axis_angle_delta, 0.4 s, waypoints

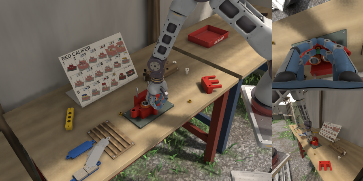R 679 -102 908, 0 0 -100, 84 55 0, 0, tips 18 -8 146, 18 6 146, -18 13 147, -18 -11 146. Base. Camera 626 873 1752, 12 -78 -61, -99 -12 -5

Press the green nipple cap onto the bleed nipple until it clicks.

position: 0.0 0.0 0.0; gripper: 1.9; thumb: 0.0 -1.0 0.1; index: 0.0 1.2 0.1; middle: 0.0 0.5 0.0; ring: 0.0 -0.7 0.0
base: 0.0 0.0 0.0
